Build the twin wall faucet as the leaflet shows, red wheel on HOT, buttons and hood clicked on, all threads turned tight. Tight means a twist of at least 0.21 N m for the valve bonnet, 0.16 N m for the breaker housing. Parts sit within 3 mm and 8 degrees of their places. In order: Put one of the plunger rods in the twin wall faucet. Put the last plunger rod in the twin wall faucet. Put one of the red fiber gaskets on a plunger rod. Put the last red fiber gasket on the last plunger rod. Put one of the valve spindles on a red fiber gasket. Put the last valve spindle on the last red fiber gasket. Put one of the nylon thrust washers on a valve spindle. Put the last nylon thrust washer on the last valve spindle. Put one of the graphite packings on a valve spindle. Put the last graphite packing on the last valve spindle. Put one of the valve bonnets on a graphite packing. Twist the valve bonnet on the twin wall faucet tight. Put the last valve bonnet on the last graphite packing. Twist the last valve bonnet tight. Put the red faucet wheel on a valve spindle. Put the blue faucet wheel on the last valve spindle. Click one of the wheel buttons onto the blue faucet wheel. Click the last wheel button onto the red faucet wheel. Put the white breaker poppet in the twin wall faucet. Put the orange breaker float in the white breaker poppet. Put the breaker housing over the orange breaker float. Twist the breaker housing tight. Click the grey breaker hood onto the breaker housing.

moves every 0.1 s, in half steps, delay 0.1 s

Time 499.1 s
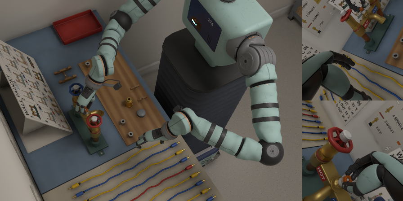C559 R470823427495600502437498423012t513526604i520551605m504551605e499797516 L532826396500600501598500518070t513502605i520419605m505419605e624781373

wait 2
Rt500507498i500497499m500496498
Rt500502500i500499500m500499500
Rt500499500i500501500m500501500
Rt500499500i500502500m500501500
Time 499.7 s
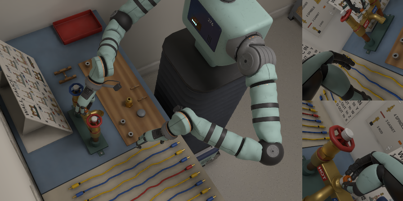C559 R470824427495600502437498423014t513525604i520551605m504551605e499797516 L532826396500600501598500518070t513502605i520419605m505419605e624781373

Rt500498500i500502500m500502500
Rt500498500i500503500m500502500
Rt500495500i500507500m500506500
Rm500506500
Rt500497500m501505500
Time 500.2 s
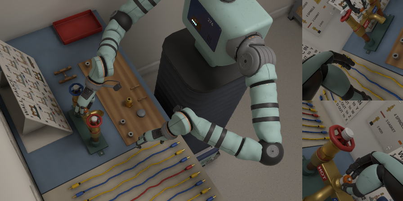C559 R470824427495600502437498423020t513522604i520555605m504554605e499797516 L532826396500600501598500518070t513502605i520419605m505419605e624781373

hold
R502494502t500498500i500502500m501502500
R502486502t500493500i500507500m500507500
R505476505e492488499
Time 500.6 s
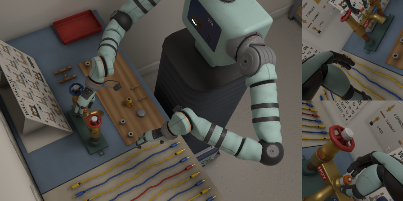C559 R470824427495600502437498423028t512519604i520560605m505560605e499797516 L532826396500600501598500518070t513502605i520419605m505419605e624781373

R520466517
R536462530500496498500
R556484543500494498500
R570512554500492498500
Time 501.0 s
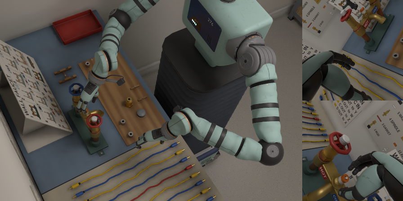C559 R474818430495600502438498422040t512513604i520566605m505566605e498797518 L532826396500600501598500518070t513502605i520419605m505419605e624781373

R574532556499492496500
R572544556501492496500
R570550556501492496500
R570552554501492496500
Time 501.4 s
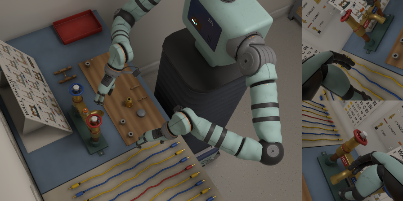C559 R490824441496600501442498418041t512513604i520566605m505566605e503808529 L532826396500600501598500518070t513502605i520419605m505419605e624781373

R571554552501492496500
R569554549499492496500
R556552543499492496500
R543548535501494496500
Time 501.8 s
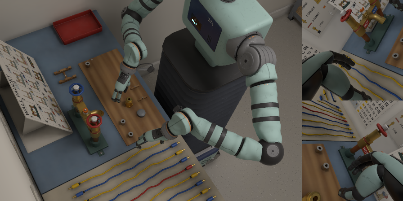C559 R505836452498600500447499415041t512513604i520566605m505566605e511816543 L532826396500600501598500518070t513502605i520419605m505419605e624781373

R527536522500496498500
R514524512
Re497498508
hold
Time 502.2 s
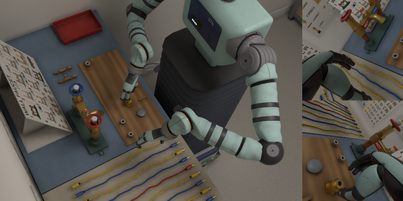C559 R511845457500600499450499413041t512513604i520566605m505566605e516819550 L532826396500600501598500518070t513502605i520419605m505419605e624781373

R502498502
hold
R502498502500498500500
R502508502
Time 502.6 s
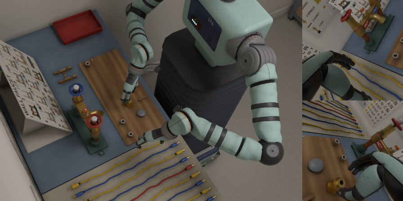C559 R512845458500600500450500413041t512513604i520566605m505566605e515819550 L532826396500600501598500518070t513502605i520419605m505419605e624781373

R502522502
R502532502
R499538504
R499532504
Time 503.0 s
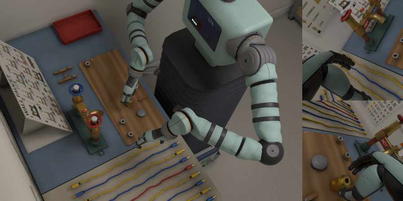C559 R512851458500600500451500413041t512513604i520566605m505566605e516819551 L532826396500600501598500518070t513502605i520419605m505419605e624781373

R502520502
hold
R502500502
hold
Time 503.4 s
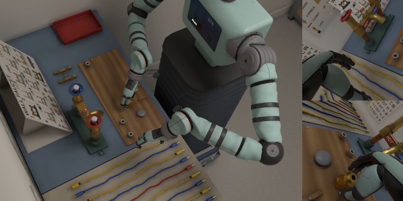C559 R512855458500600500451500413041t512513604i520566605m505566605e517820552 L532826396500600501598500518070t513502605i520419605m505419605e624781373

Rt500505500i500495500m500495500
hold
Rt500505500i500495500m500495500
Rt500504500i500495500m500495500
Rt500504500i500495500m500495500
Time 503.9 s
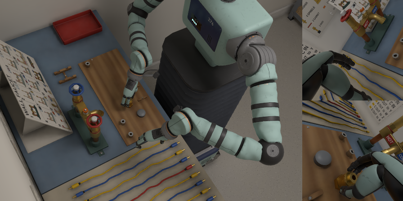C559 R512855458500600500451500413031t513517604i520561605m505561605e517820552 L532826396500600501598500518070t513502605i520419605m505419605e624781373

Rt500504500i500495500m500495500
Rt500504500i500495500m501500500
Rt500501500i500499500m500499500
Rt500505499i499498499m500497499
Rt501510498i499496499m499494498
R500494502t501509498m500495498
